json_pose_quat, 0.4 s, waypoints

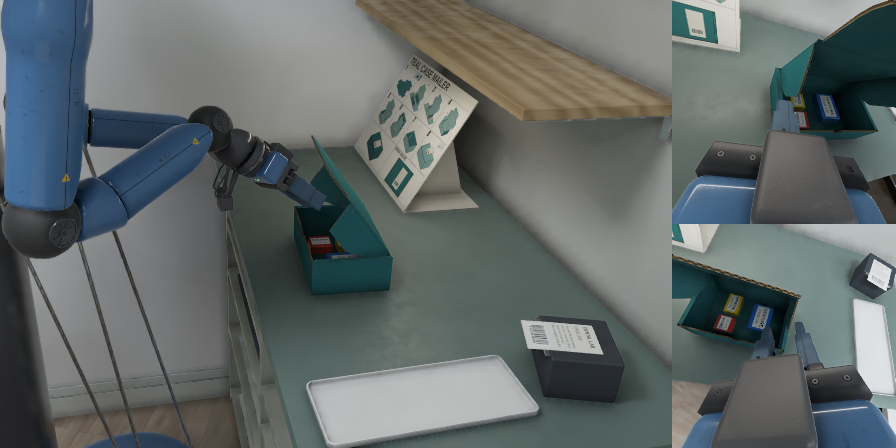R 434 -62 189, 78 1 -62, 27 -91 31, 32. L 459 160 118, 86 -29 -42, -25 -96 15, 0. Base. Camera 159 -1195 735, 24 86 -45, 97 -25 5
{"right": {"position": [0.434, -0.062, 0.189], "rotation": [0.085, 0.880, 0.193, 0.425], "gripper": 0.032}, "left": {"position": [0.459, 0.160, 0.118], "rotation": [0.128, 0.840, -0.067, 0.522], "gripper": 0.000}, "base": [0.000, 0.000, 0.000]}

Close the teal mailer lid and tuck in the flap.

{"right": {"position": [0.432, -0.031, 0.221], "rotation": [0.132, 0.855, 0.325, 0.383], "gripper": 0.000}, "left": {"position": [0.469, 0.155, 0.098], "rotation": [0.176, 0.814, -0.071, 0.549]}}
